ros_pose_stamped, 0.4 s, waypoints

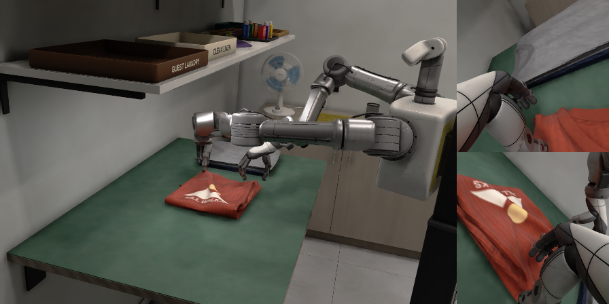R 585 123 55, 4 3 -100, 75 66 5, 61, tips 12 13 134, 25 89 135, 7 90 136, -11 90 131. L 800 170 55, -3 4 -100, -64 76 5, 64, tips 12 -11 135, 25 -91 136, 6 -92 136, -11 -92 132. Base. Camera -305 1478 720, 57 -75 -33, -78 -62 6
right_pose: {position: {x: 0.5851, y: 0.1231, z: 0.0554}, orientation: {x: 0.414, y: 0.910, z: 0.023, w: 0.010}}
right_gripper: {position: 0.0607}
right_thumb: {thumb_x: 0.0123, thumb_y: 0.0126, thumb_z: 0.1343}
right_index: {index_x: 0.0246, index_y: 0.0894, index_z: 0.1354}
right_middle: {middle_x: 0.0066, middle_y: 0.0895, middle_z: 0.1356}
right_ring: {ring_x: -0.0115, ring_y: 0.0899, ring_z: 0.1312}
left_pose: {position: {x: 0.8001, y: 0.1703, z: 0.0549}, orientation: {x: 0.343, y: -0.939, z: -0.024, w: 0.008}}
left_gripper: {position: 0.0644}
left_thumb: {thumb_x: 0.0120, thumb_y: -0.0109, thumb_z: 0.1346}
left_index: {index_x: 0.0250, index_y: -0.0914, index_z: 0.1357}
left_middle: {middle_x: 0.0065, middle_y: -0.0916, middle_z: 0.1355}
left_ring: {ring_x: -0.0113, ring_y: -0.0921, ring_z: 0.1315}
base: {forward: 0.0000, left: 0.0000, turn_left: 0.000}

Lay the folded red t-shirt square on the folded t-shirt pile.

right_pose: {position: {x: 0.5872, y: 0.1222, z: 0.0241}, orientation: {x: 0.465, y: 0.884, z: 0.047, w: 0.023}}
right_thumb: {thumb_x: 0.0122, thumb_y: 0.0127, thumb_z: 0.1344}
right_index: {index_x: 0.0246, index_y: 0.0892, index_z: 0.1354}
right_middle: {middle_x: 0.0066, middle_y: 0.0894, middle_z: 0.1356}
right_ring: {ring_x: -0.0115, ring_y: 0.0900, ring_z: 0.1312}
left_pose: {position: {x: 0.7987, y: 0.1693, z: 0.0252}, orientation: {x: 0.328, y: -0.944, z: -0.044, w: 0.016}}
left_gripper: {position: 0.0673}
left_thumb: {thumb_x: 0.0121, thumb_y: -0.0096, thumb_z: 0.1346}
left_index: {index_x: 0.0250, index_y: -0.0922, index_z: 0.1356}
left_middle: {middle_x: 0.0065, middle_y: -0.0925, middle_z: 0.1355}
left_ring: {ring_x: -0.0113, ring_y: -0.0930, ring_z: 0.1315}
base: {forward: -0.0002, left: -0.0002, turn_left: 0.000}
